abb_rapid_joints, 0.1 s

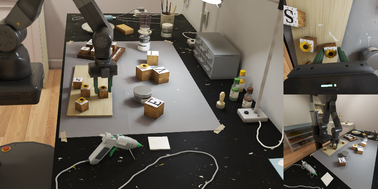R joints 11 41 107 -1 33 69, 436 -144 41, 0 0 -100, 98 18 0, 46. Torso joints 416. Base. Camera 371 -1443 764, 15 86 -49, 99 -15 5
MoveAbsJ [11.5,40.5,106.5,-0.5,32.9,68.9], vmax, fine, tool0;
g_MoveTo 45.8;
Set_torso [415.6];
Set_base [0.0,0.0,0.0];

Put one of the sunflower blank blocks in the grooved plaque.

g_MoveTo 31.8;
Set_base [-0.2,0.2,0.0];
